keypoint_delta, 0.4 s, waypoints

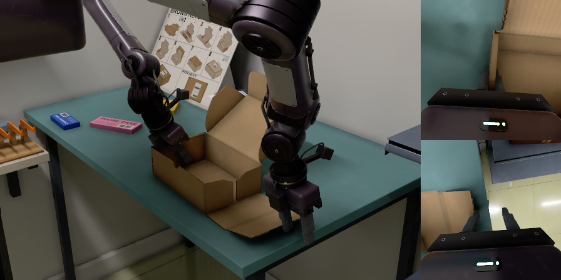R 161 611 943, 18 98 8, 56 -3 -83, 51. L -78 612 1292, 39 88 27, 56 0 -83, 9. Base. Camera 635, -1 40 92, 100 2 0

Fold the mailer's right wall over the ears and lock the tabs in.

R486460530493500502498500494 L499511501503497507508497500 B500500500
